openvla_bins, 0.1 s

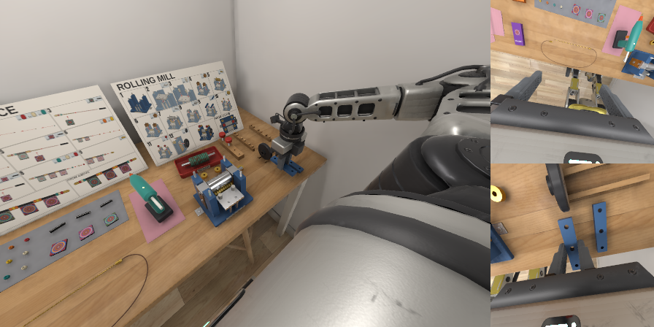R 134 2 573, 0 69 73, 77 -47 44, 21. L -353 65 93, 0 69 72, 76 -46 45, 110. Base. Head -40 46. Camera 464, 0 -69 -72

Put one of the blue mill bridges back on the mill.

115 124 117 128 128 128 0 128 128 128 128 128 128 255 128 128 128 128 128
